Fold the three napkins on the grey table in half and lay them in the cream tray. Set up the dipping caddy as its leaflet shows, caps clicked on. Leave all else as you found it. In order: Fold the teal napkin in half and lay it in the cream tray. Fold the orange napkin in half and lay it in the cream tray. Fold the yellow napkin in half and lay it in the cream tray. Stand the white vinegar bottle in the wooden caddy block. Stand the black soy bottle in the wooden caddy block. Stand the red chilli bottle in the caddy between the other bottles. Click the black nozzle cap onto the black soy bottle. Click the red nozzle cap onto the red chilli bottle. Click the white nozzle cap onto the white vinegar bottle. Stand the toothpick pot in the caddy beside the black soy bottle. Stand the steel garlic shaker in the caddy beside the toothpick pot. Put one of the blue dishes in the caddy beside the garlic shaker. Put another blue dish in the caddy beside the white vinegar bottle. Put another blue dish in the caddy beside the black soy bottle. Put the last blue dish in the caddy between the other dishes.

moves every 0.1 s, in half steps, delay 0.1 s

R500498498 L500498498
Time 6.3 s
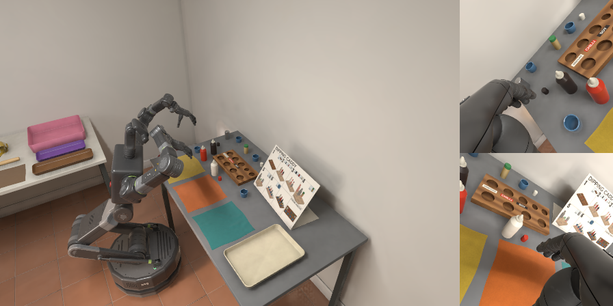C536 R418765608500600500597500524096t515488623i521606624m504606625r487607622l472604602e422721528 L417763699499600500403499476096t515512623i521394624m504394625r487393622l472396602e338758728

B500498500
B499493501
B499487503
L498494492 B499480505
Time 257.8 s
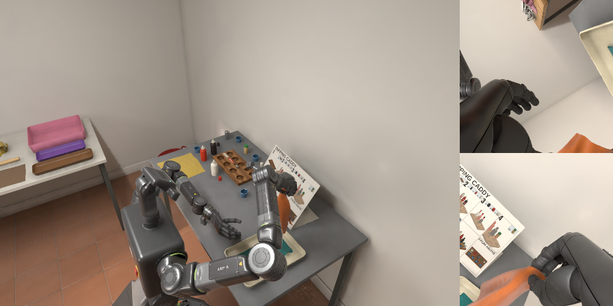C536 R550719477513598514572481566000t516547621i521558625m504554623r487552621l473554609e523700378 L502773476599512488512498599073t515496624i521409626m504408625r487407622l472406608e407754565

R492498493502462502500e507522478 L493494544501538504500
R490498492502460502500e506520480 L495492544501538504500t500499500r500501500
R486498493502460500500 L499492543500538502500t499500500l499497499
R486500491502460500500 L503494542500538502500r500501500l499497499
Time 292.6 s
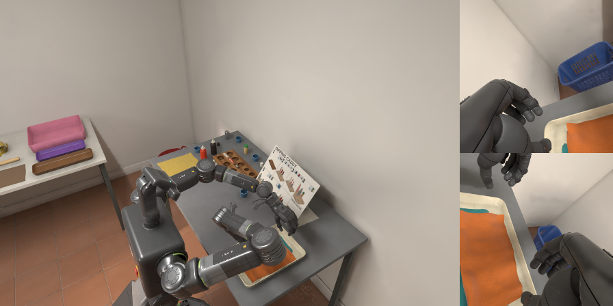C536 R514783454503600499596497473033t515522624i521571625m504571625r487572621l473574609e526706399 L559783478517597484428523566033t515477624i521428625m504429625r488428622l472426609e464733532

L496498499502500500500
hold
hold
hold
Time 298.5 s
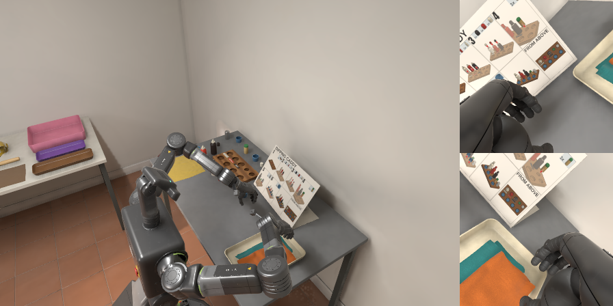C536 R549785470501600501575498566045t515517624i521577625m504577625r487578621l472579610e528713377 L516785529502600500405502470046t515483624i521423626m504423626r487423622l472420609e426709557

hold
hold
B500501500
B499505500
B498510500
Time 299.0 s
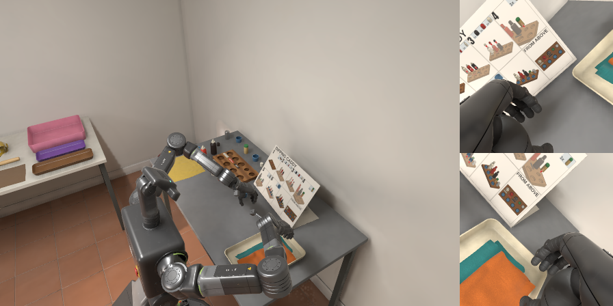C536 R549785470501600501575498566045t515517624i521577625m504577625r487578621l472579610e528713377 L516785529502600500405502470046t515483624i521423626m504423626r487423622l472420609e426709557

B497516500
B496521500
B495527500
B494532500
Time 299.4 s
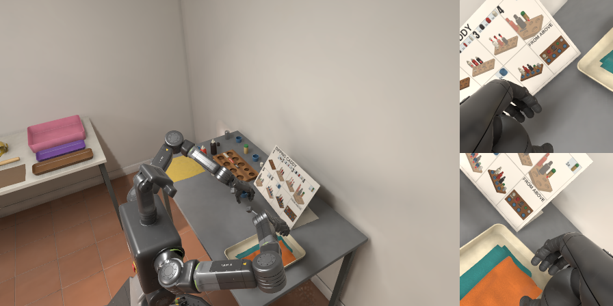C536 R545785476501600501575498566045t515517624i521577625m504577625r487578621l472579610e524713382 L512785534502600500405502470046t515483624i521423626m504423626r487423622l472420609e422709562

B493537500
B493541501
B492545501
L497498503 B491550500
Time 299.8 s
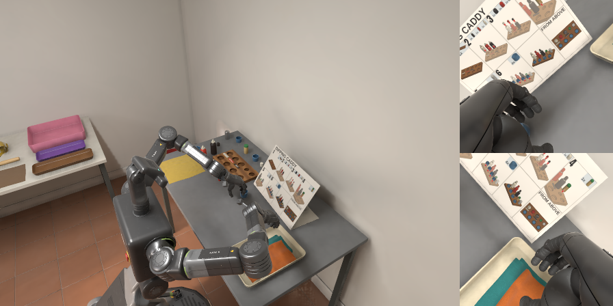C536 R533785490501600502575498566045t515517624i521577625m504577625r487578621l472579610e511713398 L499785549502600500405502470046t515483624i521423626m504423626r487423622l472420609e409709578

B490553500
B489557501
B488560501
B488563500
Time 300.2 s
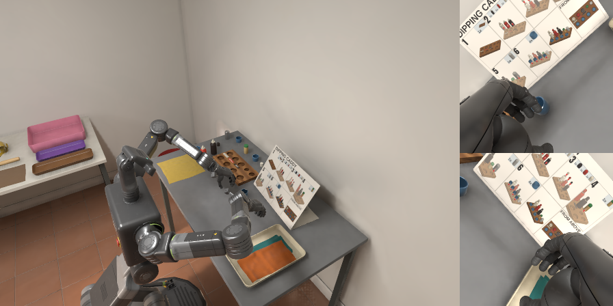C536 R517785509501600501575498566045t515517624i521577625m504577625r487578621l472579610e496713416 L484785568502600500405502470046t515483624i521423626m504423626r487423622l472420609e393709596

B488566500
R498498500 L498498500 B488568501
B487570501
B487571501
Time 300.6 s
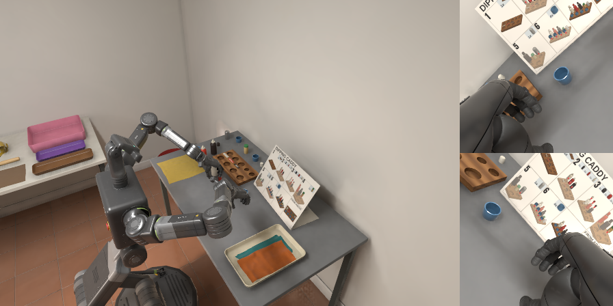C536 R501785529501600501575498566045t515517624i521577625m504577625r487578621l472579610e482713433 L467785588502600500405502470046t515483624i521423626m504423626r487423622l472420609e380709613

B487571500
B487572500
B486572500
B486572501
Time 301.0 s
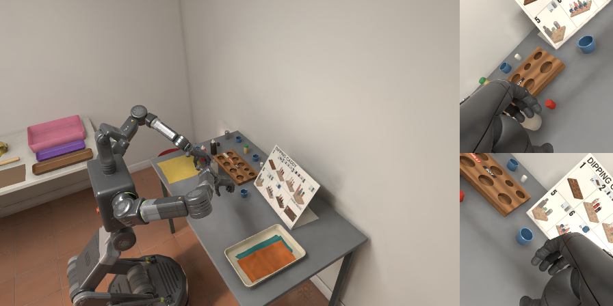C536 R481785553501600501575498566045t515517624i521577625m504577625r487578621l472579610e462713457 L447785612502600500405502469046t515483624i521423626m504423626r487423622l472420609e360709637

B487571501
B488570501
B488568501
B488565500
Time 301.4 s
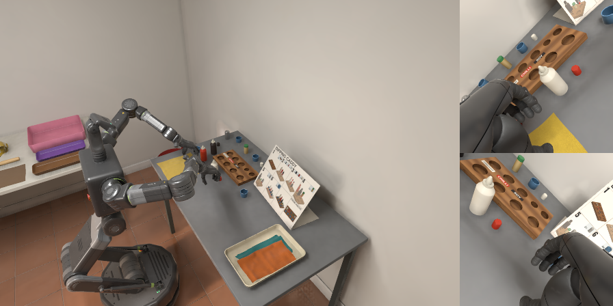C536 R461785577501600501575498567045t515517624i521577625m504577625r487578621l472579610e443713481 L427785636502600500405502469046t515483624i521423626m504423626r487423622l472420609e340709660

B488563500
B488561500
B489558501
B490553501
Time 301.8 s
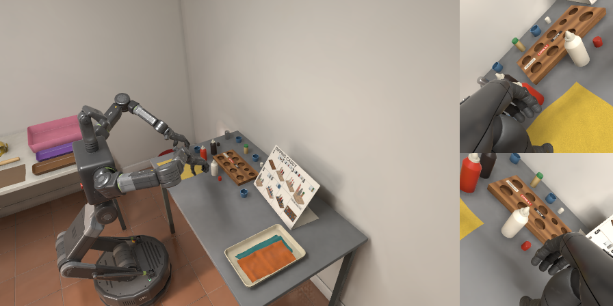C536 R443785598501600501575498567045t515517624i521577625m504577625r487578621l472579610e425713502 L410785656502600500405502469046t515483624i521423626m504423626r487423622l472420609e322709682

B491550501
B492546500
B493541500
B493537500
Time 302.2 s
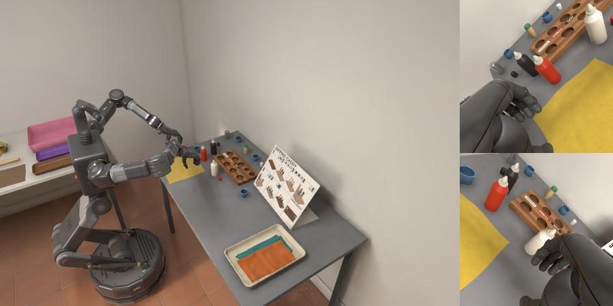C536 R430785614501600501574498567045t515517624i521577625m504577625r487578621l472579610e411713519 L396785673502600500405502469046t515483624i521423626m504423626r487423622l472420609e308709698

B494531500
R499498496500500500500 B495527500
B496521500
B497516500
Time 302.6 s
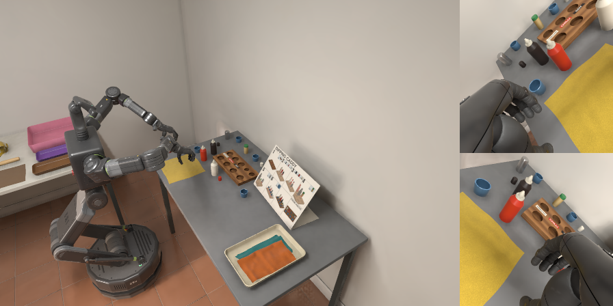C536 R421785624501600501574498567045t515517624i521577625m504577625r487578621l472579610e402713530 L388785683502600500405502469046t515483624i521423626m504423626r487423622l472420609e298709709

R501498496 B498510500
B499505500
hold
hold
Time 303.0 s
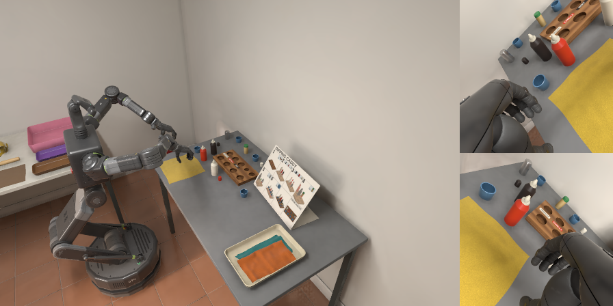C536 R419785627501600501574498567045t515517624i521577625m504577625r487578621l472579610e399713534 L385785686502600500405502469046t515483624i521423626m504423626r487423622l472420609e295709713

hold
hold
hold
R498502500 L498502498
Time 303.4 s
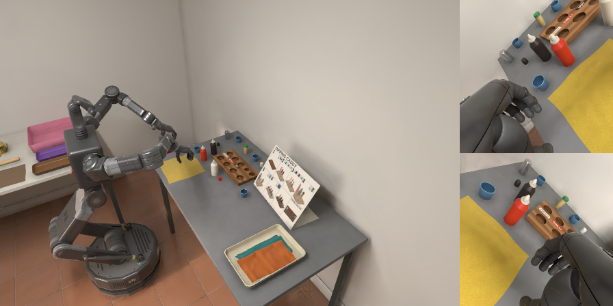C536 R419785627501600501574498567045t515517624i521577625m504577625r487578621l472579610e399713534 L386785685502600500405502469046t515483624i521423626m504423626r487423622l472420609e295709713

R498508500500502500500 L501508496
R500518500502504502500 L503518493498498498500
R500526502502504502500 L507526492498496498500
R498538502502506502500 L507538492498494498500
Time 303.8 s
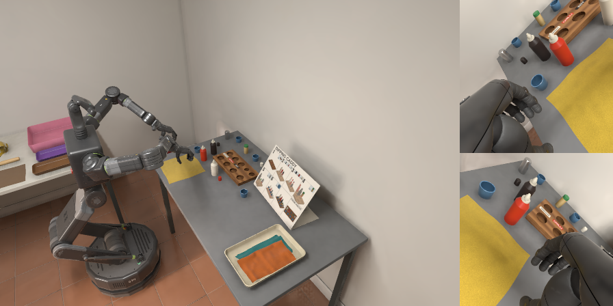C536 R419787627501600502575498566045t515517624i521577625m504577625r487578621l472579610e399714534 L386787685502600500405502468046t515483624i521423626m504423626r487423622l472420609e296710713

R499544504502508502500 L508544490498492498500
R499548504504508501500 L508548490497492497500
R499548504504508501500e507528515 L510546490497492497500e526528496
R497548505504508501500e506526517 L510548490498492498500e527528494
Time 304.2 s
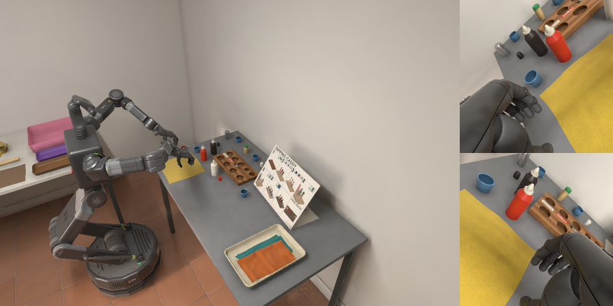C536 R419797628500600504579498561045t515517624i521577625m504577625r487578621l472579610e401721537 L388797683504600498407503463046t515483624i521423626m504423626r487423622l472420609e301717713

R497548505504508501500e505514511 L510548488498492498500e527530494
R499548504504508501500e505534515 L508550488497494497500e524536497
R499546504502508502500 L508546488497494497500
R499548504502508502500 L508548490497492497500
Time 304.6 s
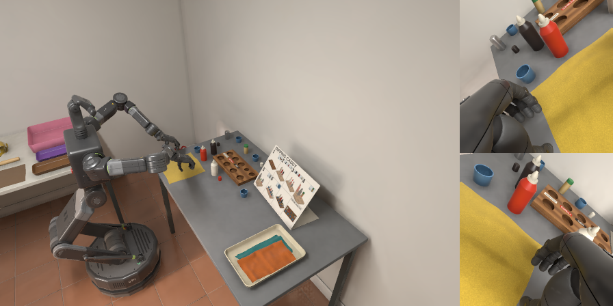C536 R419807629499600506582497557045t515517624i521577625m504577625r487578621l472579610e402727540 L390807681505600496409503459046t515483624i521423626m504423626r487423622l472420609e306723712

R499546504504508499500 L510546490498492498500
R499542504504508499500 L508542490498494498500
R499534504504506501500 L506534490498496498500
R498524502502504502500 L503524493498496498500
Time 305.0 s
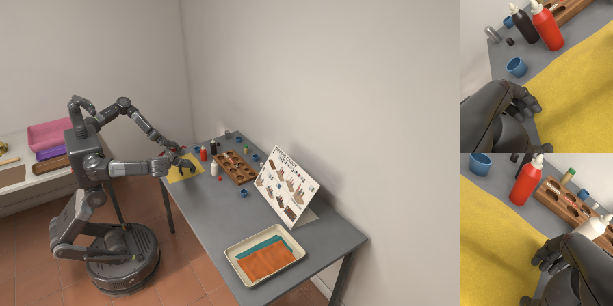C536 R420816631499600509585497553045t515517624i521577625m504577625r487578621l472579610e403733542 L392816679506600494411503455046t515483624i521423626m504423626r487423622l472420609e310730711

R498514500 L501514496
R498510500 L500508498
R500508500 L500508500
R498508498 L500508500
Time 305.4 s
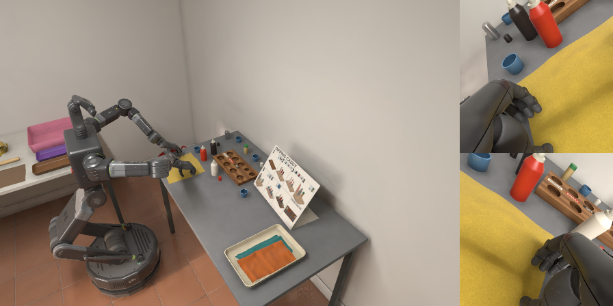C536 R420818631498600509585497552045t515517624i521577625m504577625r487578621l472579610e403735542 L393818678507600494411503454046t515483624i521423626m504423626r487423622l472420609e310732710

R498506498 L500506500
R498504498 L498504498e505500497
L498504498
R498504498 Lm499500500
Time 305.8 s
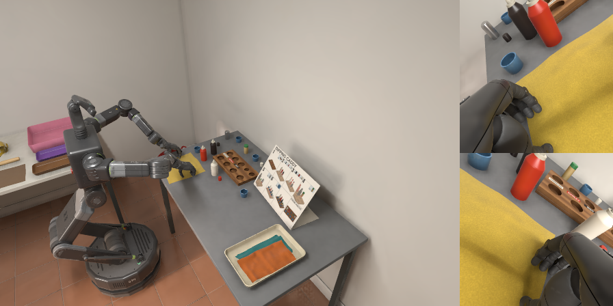C536 R420819631498600509585497552045t515517624i521577625m504577625r487578621l472579610e403736542 L393819678507600494411503454046t514484624i521423626m504423626r487423622l472420609e311733710

Rt501499501 L498506500
Lt501500501
R498506498
Re500498508
Lt502500500
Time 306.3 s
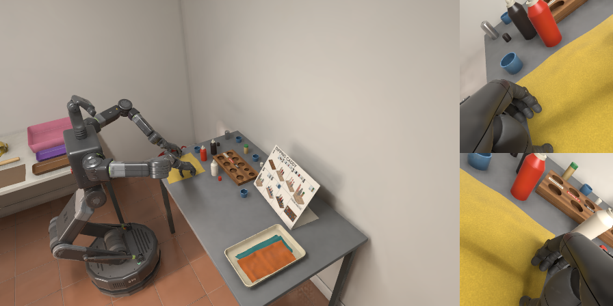C536 R420819631498600509585497552045t515517625i521577625m504577625r487578621l472579610e403736542 L393819678507600494411503454046t514484625i521423626m504423625r487423622l472420609e311732710

hold
hold
R500506500t501503500i500499500m500499500r500495500l500496500 L498506500t501496500i500502500m501501500r500505500l500505500
R502506502t501510498i500495499m500497499r500494500l500495500 L500506500t501489498i500506499m501503499r500506500l500507500
Rt501517497i499492499m500495499 L502506502t502483497i500509499m500505499
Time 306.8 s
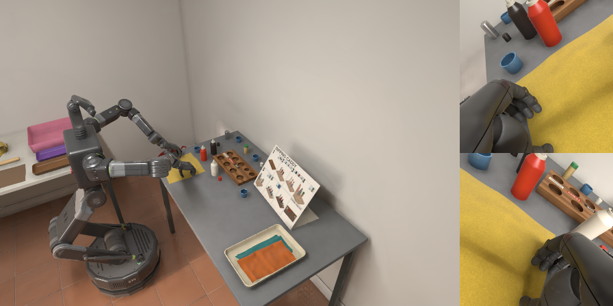C536 R420819631498600509585497552045t515517625i521577625m504577625r487577622l472578610e403735543 L393819678506600494411503454046t515484624i521423626m504423625r487424622l472421609e311732710

R505506503t502519496i499492499l500497500 L505506503t502481497i500508499m500505499r500503500
R507504503t502517497i500494500m500496500r500498500l500497500 L505504505t501483497i500506499m500505499r500503500l500502500
R507502503t501510498i500494499m500495500r500496500l500496500 L503502503t500491498i500506499m500505500r500504500l500504500
Rt500506499i500495499m500496500r500495500l500495500 L500502502t500494499i500505499m500505500r500505500l500505500
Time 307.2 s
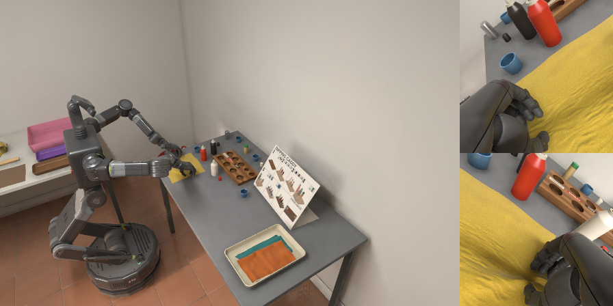C536 R420820632498600509585497552020t516534621i520568624m504570624r487572621l472573610e403736544 L394820679507600494411503454020t516466622i521433624m504429624r487430622l472427609e312733709

R502502500t500505499i500495499m500497500r500495500l500495500 L500502502i500504500r500505500l500505500
Rt499501500i500498500r500496500l500496500 Lt499513504i500494502m499499502r500498500l500498500
Rt499497502i500500501m500498501r500496500l500497500
R500500498t499494502i500502501l500497500 Lm499496503r500495499
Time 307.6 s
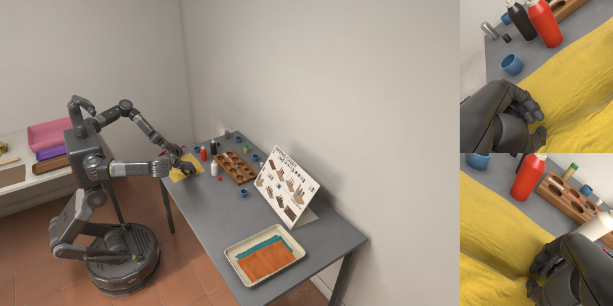C536 R421820632499600509585496552010t516539621i521563624m504566623r487565621l472567610e403736544 L395820679507600494411504454017t516466623i521434625m504433624r487433622l472431610e312733709

Rt499493502i500502501m500500501r500498500 Lt499510502r500498500
Rt500495502m500499501r500498500l501498500 Lt499510501m500495502
Rt500496502m500500501 Lt499510501
R498498500500500500500t500497501 L500498500500500500500t499510501m500494502
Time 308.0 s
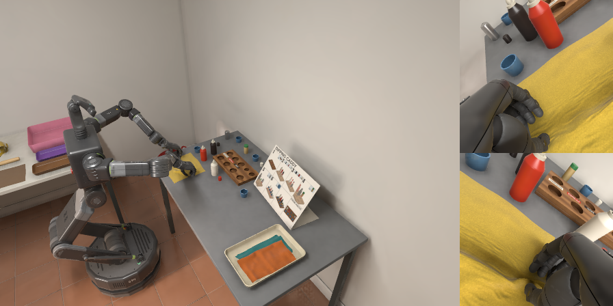C536 R421820632499600509585496552016t515534623i521565625m504566624r487563621l472564610e403736544 L395819679507600494411504454024t515471624i521431626m504433625r487430622l472429609e312733709

Rt500498501m500500501r500499500l500499500 Lt499510501
hold
R498500498r500499500 L498500498t500505501m500496501
Ri500499500m500499500r500499500l500499500 Lt500503501
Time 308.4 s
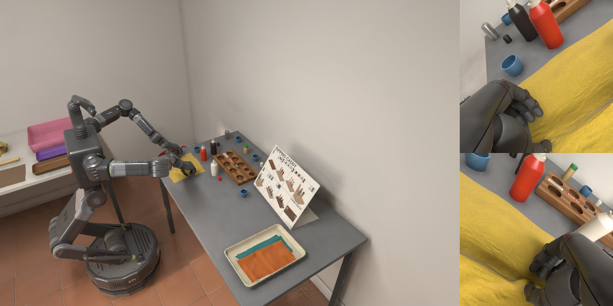C536 R422819632499600509585496552016t515533624i521565625m504565625r487561621l473563610e403736544 L395819679507600494411504454034t514480624i521431626m504430626r487430622l472429609e312733709

R498502498 L493498497t501505501i500497500m500493501r500498500l500496500
R500504498t500497500r500502500l500501500 L489496494t501505500m500494500
R502506498500502502500t500498500i500502500m500501500l500502500 L486490493t501507500i500495500m500493500r500495500l500495500
Rt500504499i500499500m500499500r501500500l500500499 L491484496t500505499i500495500m500494499r500495500l500495500
R502506498t501511498i500496499m500498500r500498500 L498482498t500501500i500495500m500499499r500495500l500495500
